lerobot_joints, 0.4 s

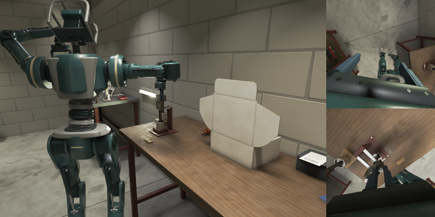R joints 88 123 -87 135 -87 90 102, 194 -454 241, 0 1 -100, -100 0 0, 17. L joints 150 46 -122 99 131 -100 45, 389 243 489, 0 0 -100, 0 -100 0, 110. Torso joints 485. Base. Camera -1109 -430 516, 97 -2 -25, -3 -100 -2
{"right_j1.pos": 88.0, "right_j2.pos": 123.3, "right_j3.pos": -86.6, "right_j4.pos": 135.2, "right_j5.pos": -87.4, "right_j6.pos": 90.5, "right_j7.pos": 101.7, "right_grip.pos": 16, "left_j1.pos": 150.5, "left_j2.pos": 46.0, "left_j3.pos": -121.9, "left_j4.pos": 99.2, "left_j5.pos": 130.6, "left_j6.pos": -99.8, "left_j7.pos": 45.2, "left_grip.pos": 100, "t1.pos": 485.0, "forward.pos": 0.0, "left.pos": 0.0, "turn_left.pos": 0.0}

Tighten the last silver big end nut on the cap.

{"right_j1.pos": 88.2, "right_j2.pos": 122.9, "right_j3.pos": -84.8, "right_j4.pos": 135.2, "right_j5.pos": -86.1, "right_j6.pos": 92.0, "right_j7.pos": 101.6, "right_grip.pos": 56, "left_j1.pos": 150.5, "left_j2.pos": 46.0, "left_j3.pos": -121.9, "left_j4.pos": 99.3, "left_j5.pos": 130.5, "left_j6.pos": -99.8, "left_j7.pos": 45.2, "left_grip.pos": 100, "t1.pos": 485.0, "forward.pos": -0.1, "left.pos": -0.1, "turn_left.pos": 0.0}
